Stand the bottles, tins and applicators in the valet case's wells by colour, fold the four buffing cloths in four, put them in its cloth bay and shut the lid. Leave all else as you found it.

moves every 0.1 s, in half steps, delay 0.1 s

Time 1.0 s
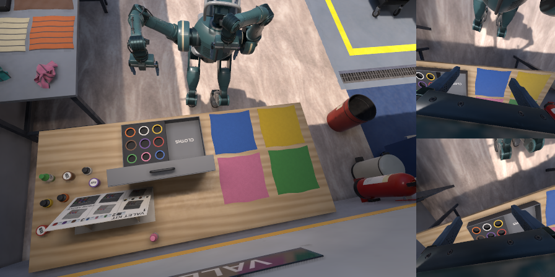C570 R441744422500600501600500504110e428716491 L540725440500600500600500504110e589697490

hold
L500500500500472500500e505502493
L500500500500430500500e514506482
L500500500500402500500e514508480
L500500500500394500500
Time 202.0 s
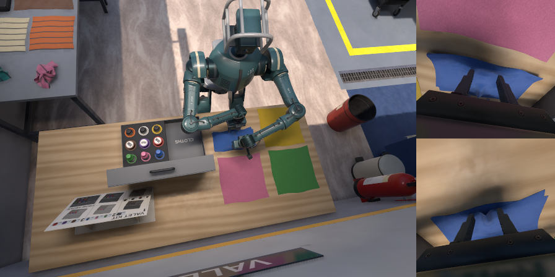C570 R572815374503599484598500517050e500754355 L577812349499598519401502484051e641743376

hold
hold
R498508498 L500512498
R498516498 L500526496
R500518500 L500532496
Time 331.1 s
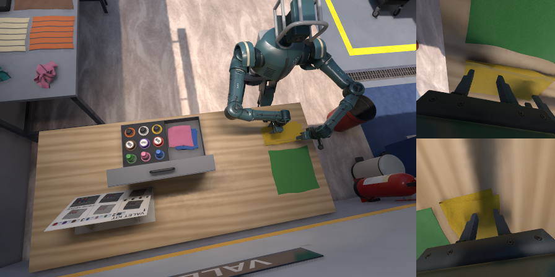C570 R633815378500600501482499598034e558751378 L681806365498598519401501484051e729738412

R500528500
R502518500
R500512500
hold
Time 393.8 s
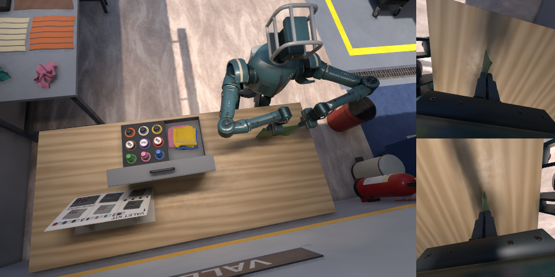C570 R618783367500600501483499599002e546739348 L669784377501600502517502401003e735721411

hold
hold
hold
hold
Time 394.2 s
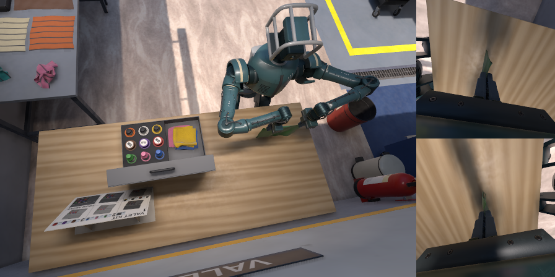C570 R618783367500600501483499599002e546739348 L669784377501600502517502401003e735721411

hold
hold
hold
R501508494 L501508492
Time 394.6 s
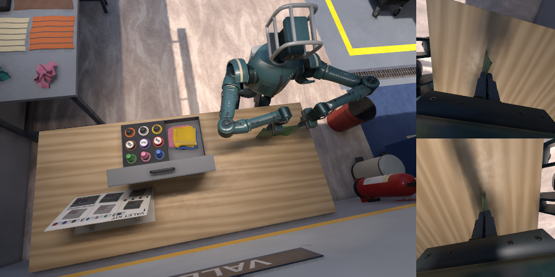C570 R618783367500600501483499599002e546739348 L669784377501600502517502401003e735721411

R502514484502500500500 L502516484502500500500
R505524473506500501500 L505524475506500501500
R506530467508500501500 L506530467508500501500
R506532463510500501500 L506532463510500501500
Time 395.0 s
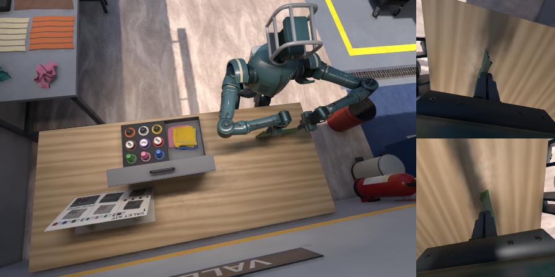C570 R619788362499600504483495598002e545742348 L670789372500600506517505402003e733723407

R506530463512500503500 L506530463512500503500
R506528463514500502500 L506530465514500502500
R506530465514498502500 L508530465514500502500
R506530465514500502500 L506530465514500502500e478514468
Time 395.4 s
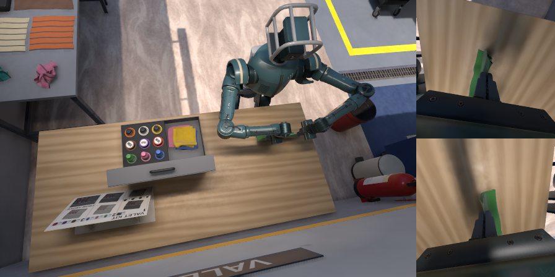C570 R620794354498599515483485597002e546746348 L671795364499599516516516403003e730727401

R506532465514500502500 L506530465514500502500e478512470
R506532465514500502500 L506532465514500502500
R506532467514500502500 L506534467514500502500
R506532467514500502500 L506534467514500502500
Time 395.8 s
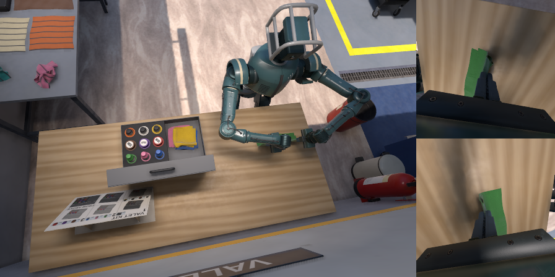C570 R621801347496597526483474595002e550750348 L672802357497596527516527405003e725731394

R504534467514500502500 L506532467514500502500
R504536469512500503500 L506534467512500503500
R506534469512500503500 L506534469512500503500
R506534469512500503500 L507536471512500503500
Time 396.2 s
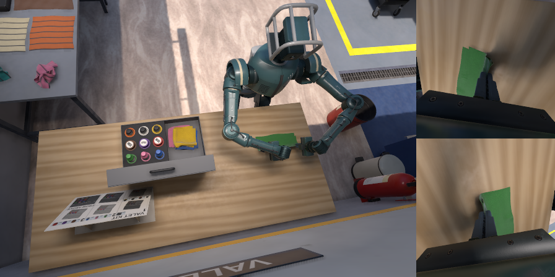C570 R622808340494593536484464592002e556754348 L673809350495593537515537408003e719737388

R504534469510500503500 L505534471510500503500
R503528477508500501500 L503526475508500501500
R502518486 L502516484506500499500
R501508494502500500500 L501508494
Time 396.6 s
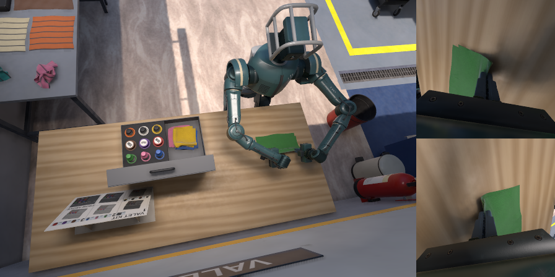C570 R623814335493591542484458589002e562757349 L674814345493590543515543411003e713742384

hold
hold
L500500500
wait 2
R500500498500500500522 L500500500500500500522
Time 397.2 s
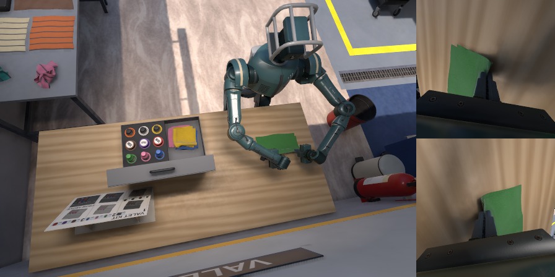C570 R623814335493590542484457589002e562757349 L674815345494590543515543411003e713742384

hold
R500500500
hold
hold
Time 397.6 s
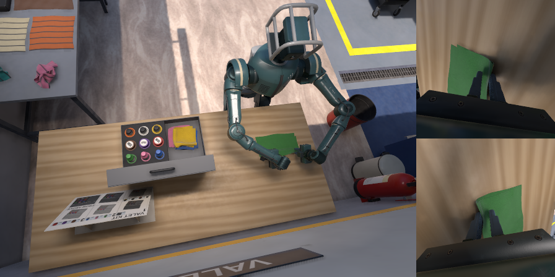C570 R623814335493591542484457589024e562757349 L674815345494590543515543411025e713742384

hold
R500492496 L502492496
R501476492498500500500 L501476492498500500500e500482498
R503462494494506501500 L501464488494506503500e500474500
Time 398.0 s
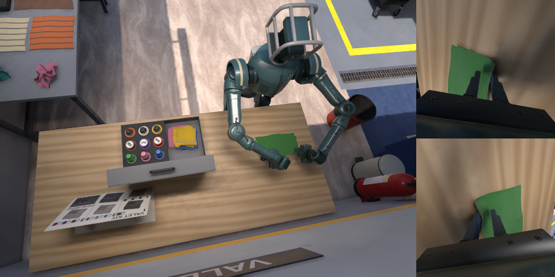C570 R623812334493591542484458589024e562756349 L674813344494590543515543411025e712741383

R507456505490516501500 L499460488493518505500
R506464517488526501500e469476494 L497466488493528507500
R507478527490530501500 L495478493493532507500
R506490534490534501500 L497486494493532509500
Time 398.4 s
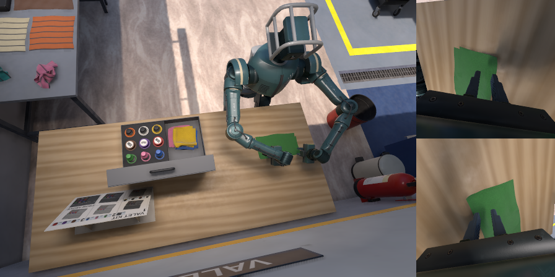C570 R625805337498594535499465594024e557752348 L674806342496592539497539408025e712737383

R506492536490536501500 L498490496493530509500
R505494538490536501526 L496494498495532509526
R505494538490534503500 L494496499495532507500
R506494536490534503500 L494496497493534509500
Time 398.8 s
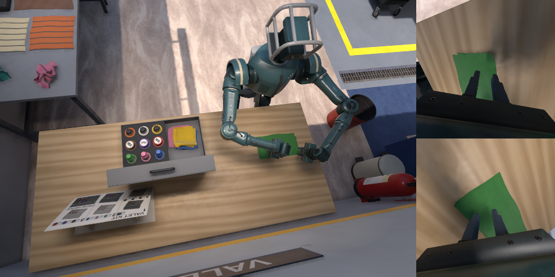C570 R626804345505596527524473593038e550752348 L673804341499594535474534410036e713737384

R506494534490534501500 L492496497493536509500e498492498
R504494534490534501500 L492496497493536509500
R504494536490536503500 L490496497493534511500
R506496536490536503500 L488496497493534511500
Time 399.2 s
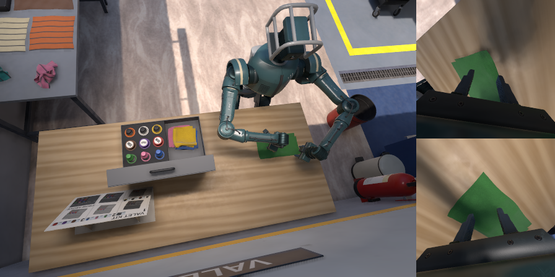C570 R627802352509598518547480586050e547751349 L671803340500595531449526418051e713736384

R510498535490536501500 L486498498495534509500
R514500533490536501500e506490497 L482500498495534509500
R518502530490536503500 L480502498495532509500
R522506530490536503500 L480502498493530509500
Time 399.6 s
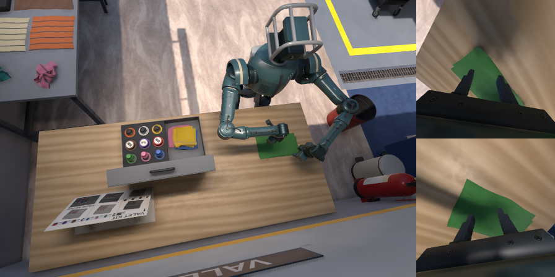C570 R629802359511599507568487572050e549749348 L667803340501596527429519433051e712737384

R525508527490536501500 L477502497495530507500
R527510527490536501500 L471504497495530509500e491498495
R529510527490536503500 L467506496493532509500e489498493
R529510527490536503500 L466506498493534509500
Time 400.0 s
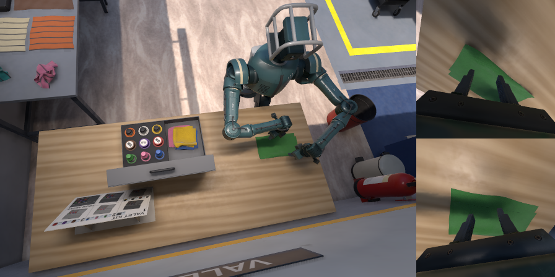C570 R635804365509600497585493552050e557749348 L662804339500597523414512450051e711737382

R529510525488538501500 L464506498495534509500
R527510525488538501500 L463504496495534509500
R527510527490536501500 L465506496493534509500
R525510523492530501500 L470506500493530509500
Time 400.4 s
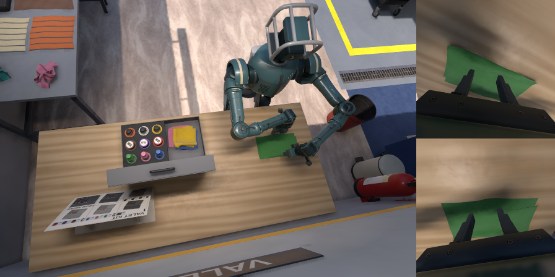C570 R641806370506599487596498528050e569750349 L654805339499598519404504473051e708738381

R518508516492522501500 L478504499497520506500
R511504509496514500500 L488500497498512504500
hold
R500500500500502500500
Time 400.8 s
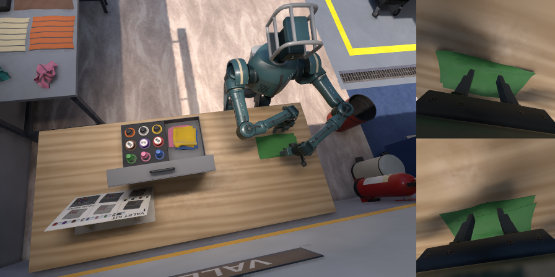C570 R644807373503599483599499517050e574751350 L651806339497598517401500483051e707739380

hold
hold
hold
R503504490502500502493 L500500496
R504510479504500502500 L501500492
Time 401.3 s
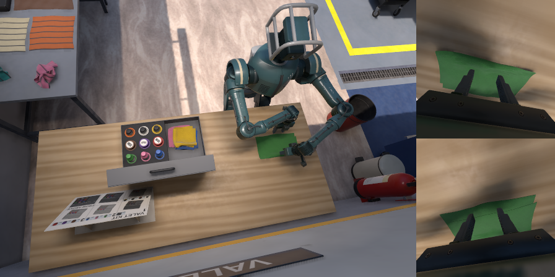C570 R644808372503599483599500517047e574751350 L651806338497598517401500483051e707739380

R506518465508500501493 L502498486
R507524455512498501493 L504496481
R508526451512498503494e490508499 L504496479
R508526453510500503500e496506500 L504496481
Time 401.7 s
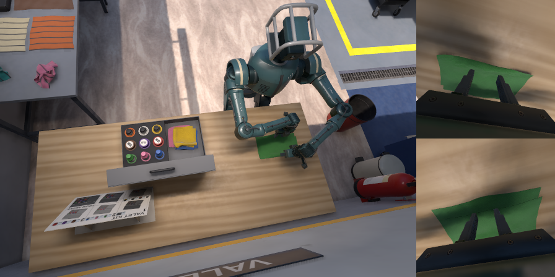C570 R645812363502600491598500517034e572753350 L652805335497598517401500483051e705740379

R506526467506500501500 L503498490
R502528484
R501524494
R502518498
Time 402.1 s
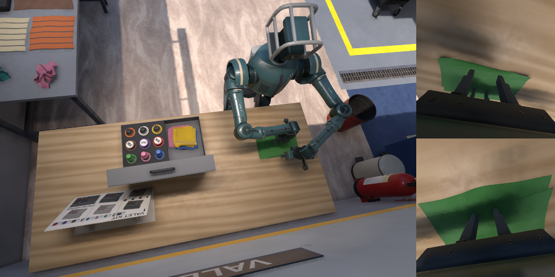C570 R646818359501600494598500517034e572756350 L652805333497598517401500483051e704739379

R500512500
R500508500
hold
hold
R500504500500500500494
